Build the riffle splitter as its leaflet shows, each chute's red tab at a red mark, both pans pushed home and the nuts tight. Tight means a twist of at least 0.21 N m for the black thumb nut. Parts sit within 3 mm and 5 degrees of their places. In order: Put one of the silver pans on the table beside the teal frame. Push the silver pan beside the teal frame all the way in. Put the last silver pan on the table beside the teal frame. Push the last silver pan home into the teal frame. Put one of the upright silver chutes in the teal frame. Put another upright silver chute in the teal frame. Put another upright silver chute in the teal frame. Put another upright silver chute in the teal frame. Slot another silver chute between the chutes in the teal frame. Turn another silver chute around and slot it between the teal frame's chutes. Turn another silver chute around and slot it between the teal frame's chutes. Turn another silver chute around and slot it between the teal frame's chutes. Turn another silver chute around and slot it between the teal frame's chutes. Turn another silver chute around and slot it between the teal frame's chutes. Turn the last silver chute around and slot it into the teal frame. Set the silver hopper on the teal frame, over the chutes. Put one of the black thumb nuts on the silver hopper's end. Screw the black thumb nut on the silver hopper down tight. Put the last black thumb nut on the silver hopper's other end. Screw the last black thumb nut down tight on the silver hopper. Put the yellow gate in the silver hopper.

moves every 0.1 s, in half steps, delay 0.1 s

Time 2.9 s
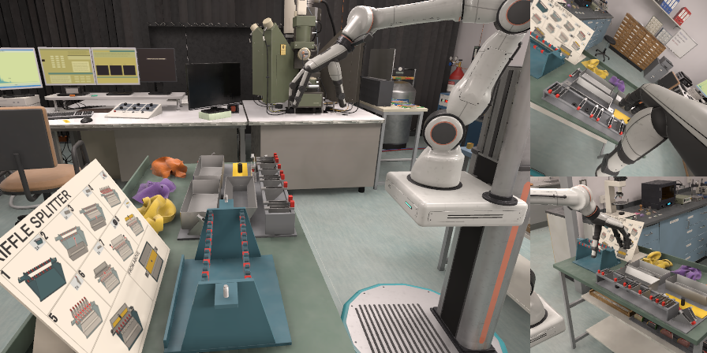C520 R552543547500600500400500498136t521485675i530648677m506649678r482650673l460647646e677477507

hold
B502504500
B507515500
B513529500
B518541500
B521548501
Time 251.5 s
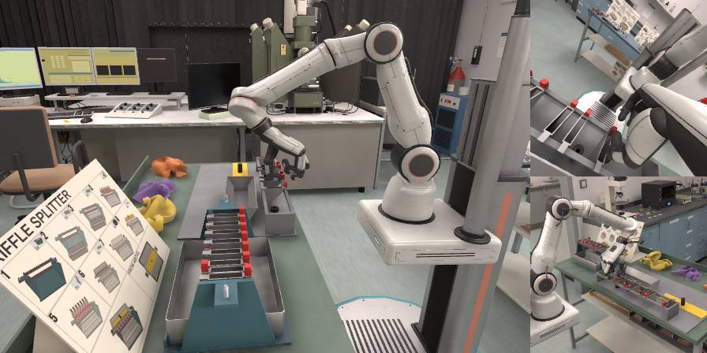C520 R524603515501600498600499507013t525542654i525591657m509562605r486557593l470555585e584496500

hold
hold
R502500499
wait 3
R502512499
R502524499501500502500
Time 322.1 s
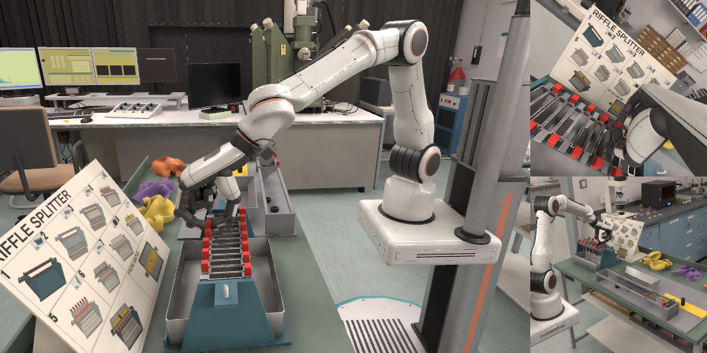C520 R473593417498600502400498493000t524550654i526578656m509564589r486560580l469559573e589496478

Rt500499500i500501500r500499500
Rt500498500i500502500
Rt501498500i500502500
Rt500494501i499507500m500499502r500500502l500499502
Rt500491502i498509500m500499508r500497504l500500504
Rt500491502i499507500m500497510r500498508l500499505
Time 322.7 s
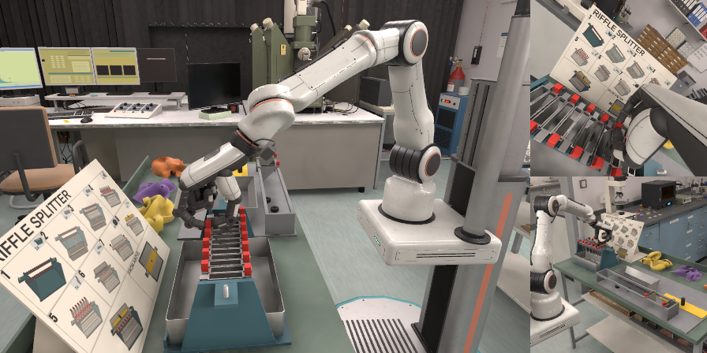C520 R473593417498600502400499493006t524546654i526583657m509564590r486559580l469559573e589496478

Rt500493502m499499510r500499506l500499505
Rt500495501m499500507r500500504l502497505
Rm500500503r500500503l501498504
R502498503m500500503r500500503l501498504
R502484503t501499501r500500503l500500503
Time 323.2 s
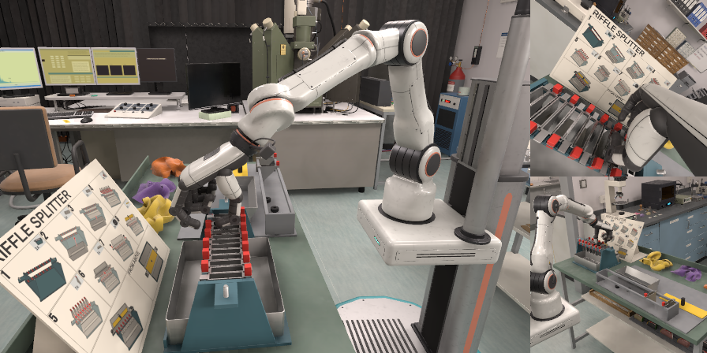C520 R473593417498600502400499493016t524538655i525590657m509561603r486557589l470556581e589496478

R504470507500502500500t501498500i500501500r500500503
R506466517500510500500t500502500
R511472531500518500500t500505500
R516478547500526500500t500505500
R520482561500532500500
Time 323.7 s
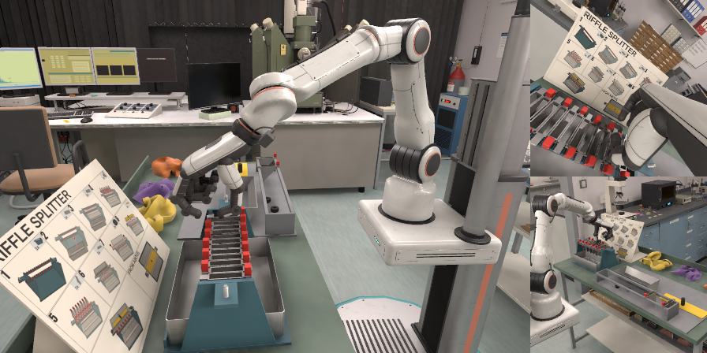C520 R474587421499600501400499500016t525539655i525591657m509561605r486557593l469556584e592495480

R521482570501536502500
R524484577502538499500
R525488579502538499500
R523492576502536499500
R520494568503536498500
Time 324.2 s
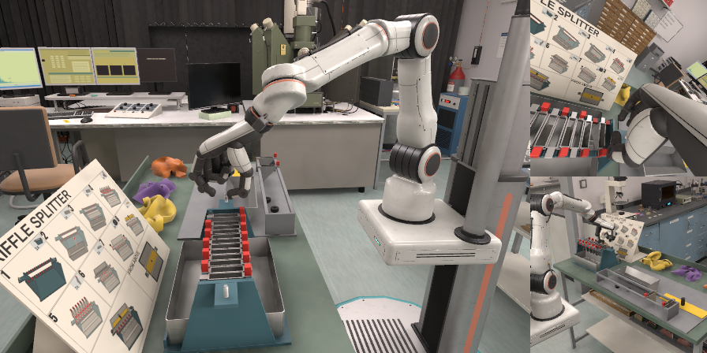C520 R480583439498600501406498533013t525542655i525591657m509561605r486557593l469556584e599492485

R518496560503538498500
R516498554502536499500
R517498556502536499500
R519496559502538499500
R519498562502538499500
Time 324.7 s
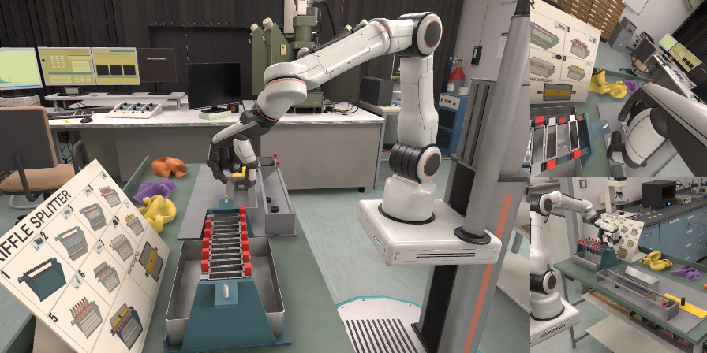C520 R485582455499600501422499563013t525542655i525591657m509561605r486557593l469556584e602491487

R518498565501538497500
R519500566501538497500
R521500565502536499500
R521500565503536498500
R519498566503538498500
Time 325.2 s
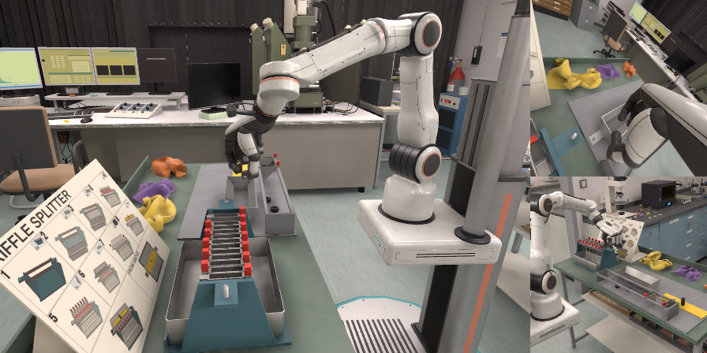C520 R490582472500600501449499586013t525542655i525591657m509561605r486557593l469556584e602491489

R518500565502538499500
R519500566502538499500
R520500568501536497500
R520500568501536497500
R519500566502538499500
